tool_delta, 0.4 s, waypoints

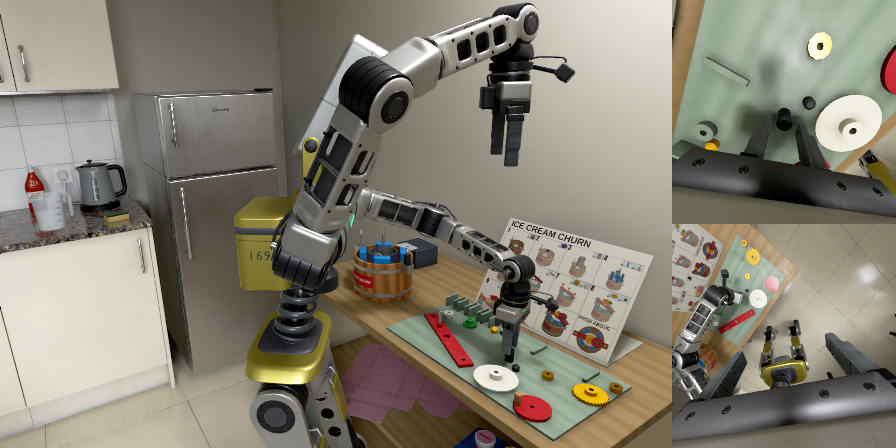R 291 137 825, 0 100 0, -13 0 -99, 110. L 424 660 1040, 0 100 0, -65 0 -76, 35. Base. Camera 712, -1 30 95, 100 2 0

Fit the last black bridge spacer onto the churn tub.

R500500500 L500500519500500500500 B500500500
